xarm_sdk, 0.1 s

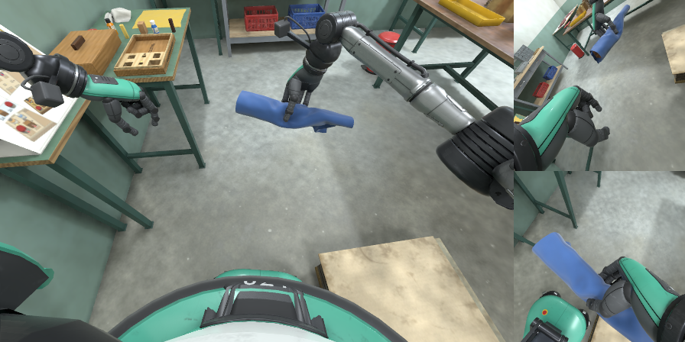R 551 -47 154, -52 23 -82, 85 13 -51, 23, tips 19 19 125, 21 61 127, 4 53 126, -12 53 121, -28 51 110. L 444 304 193, -1 -1 -100, -70 72 0, 20, tips 15 -22 124, 16 -72 125, 6 -43 74, -10 -41 66, -21 -39 60. Base. Head 4 52. Camera 111 6 526, 55 4 -83, 6 -100 0
right.set_servo_cartesian([551.3, -47.2, 153.6, -148.2, -15.2, 89.1])
right.set_gripper_position(201)
right.move_thumb(18.7, 19.2, 124.8)
right.move_index(20.9, 61.0, 126.6)
right.move_middle(3.9, 52.8, 125.9)
right.move_ring(-12.5, 52.5, 120.8)
right.move_little(-27.8, 51.4, 109.5)
left.set_servo_cartesian([444.3, 304.3, 193.0, 179.8, -0.6, -135.9])
left.set_gripper_position(181)
left.move_thumb(14.6, -22.1, 123.8)
left.move_index(15.6, -71.7, 125.2)
left.move_middle(6.0, -43.5, 74.1)
left.move_ring(-9.9, -40.6, 66.0)
left.move_little(-21.4, -39.1, 59.7)
base.move(0.0, 0.0, 0.0)
head.move(3.6, 51.8)

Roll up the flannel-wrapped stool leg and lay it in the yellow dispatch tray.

right.set_servo_cartesian([550.9, -47.8, 154.4, -148.3, -15.3, 89.1])
right.set_gripper_position(71)
right.move_thumb(16.5, 40.8, 120.0)
right.move_index(20.3, 46.4, 121.8)
right.move_middle(4.1, 47.3, 123.4)
right.move_ring(-12.4, 51.9, 120.5)
right.move_little(-27.4, 49.5, 108.8)
left.set_servo_cartesian([444.0, 303.7, 193.4, 179.8, -0.5, -135.9])
left.set_gripper_position(180)
left.move_thumb(14.6, -22.2, 123.9)
left.move_index(15.2, -71.2, 125.1)
left.move_middle(5.9, -43.6, 74.1)
left.move_ring(-9.9, -40.7, 66.2)
left.move_little(-20.7, -39.4, 58.9)
base.move(3.8, 1.0, -0.1)
